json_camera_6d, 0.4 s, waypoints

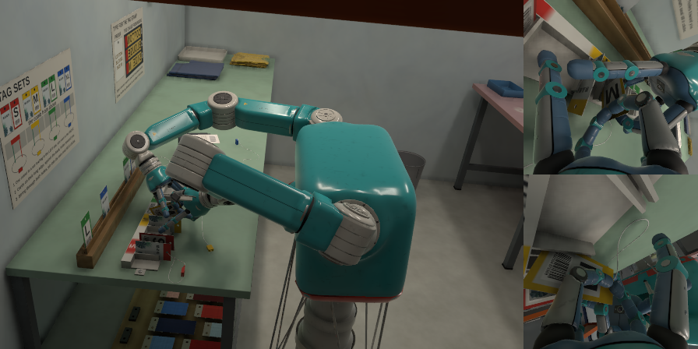R -230 93 1358, 58 82 1, 78 -55 -32, 0, tips 0 -5 112, 75 0 122, 0 6 112, -83 0 119. L -237 96 1344, -74 28 62, -57 -74 -35, 0, tips 0 6 110, 88 0 115, 0 -8 111, -89 0 114. Base. Camera 788, 8 -88 -46
{"right": {"position": [-0.230, 0.093, 1.358], "rotation": [0.254, -0.190, 0.948, 0.776, -0.545, -0.317], "gripper": 0.000, "thumb": [0.000, -0.005, 0.112], "index": [0.075, 0.000, 0.122], "middle": [0.000, 0.006, 0.112], "ring": [-0.083, 0.000, 0.119]}, "left": {"position": [-0.237, 0.096, 1.344], "rotation": [-0.362, 0.607, -0.707, -0.570, -0.745, -0.347], "gripper": 0.000, "thumb": [0.000, 0.006, 0.110], "index": [0.088, 0.000, 0.115], "middle": [0.000, -0.008, 0.111], "ring": [-0.089, 0.000, 0.114]}, "base": [0.000, 0.000, 0.000]}

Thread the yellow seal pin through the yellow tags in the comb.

{"right": {"position": [-0.232, 0.091, 1.358], "rotation": [0.252, -0.194, 0.948, 0.779, -0.540, -0.318], "gripper": 0.000, "thumb": [0.000, -0.004, 0.110], "index": [0.076, 0.000, 0.122], "middle": [0.000, 0.004, 0.111], "ring": [-0.085, 0.000, 0.117]}, "left": {"position": [-0.236, 0.095, 1.343], "rotation": [-0.362, 0.608, -0.707, -0.570, -0.744, -0.349], "gripper": 0.000, "thumb": [0.000, 0.005, 0.110], "index": [0.089, 0.000, 0.115], "middle": [0.000, -0.004, 0.108], "ring": [-0.085, 0.000, 0.117]}, "base": [0.000, 0.000, 0.000]}
